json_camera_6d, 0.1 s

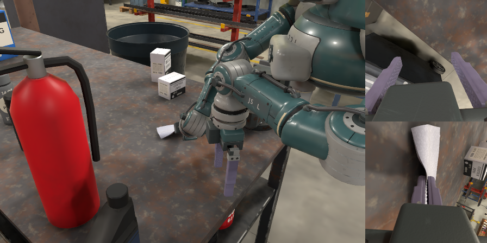R -2 25 977, -17 9 98, -12 -99 7, 3. L 88 117 627, -1 85 52, -13 -52 84, 80. Camera 1440, 1 -85 -53
{"right": {"position": [-0.002, 0.025, 0.977], "rotation": [-0.979, 0.105, -0.176, -0.118, -0.991, 0.067], "gripper": 0.003}, "left": {"position": [0.088, 0.117, 0.627], "rotation": [-0.992, 0.062, -0.111, -0.127, -0.521, 0.844], "gripper": 0.080}}

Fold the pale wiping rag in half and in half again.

{"right": {"position": [-0.001, 0.028, 0.975], "rotation": [-0.979, 0.103, -0.178, -0.114, -0.992, 0.048], "gripper": 0.005}, "left": {"position": [0.088, 0.117, 0.627], "rotation": [-0.992, 0.062, -0.111, -0.127, -0.522, 0.843], "gripper": 0.080}}
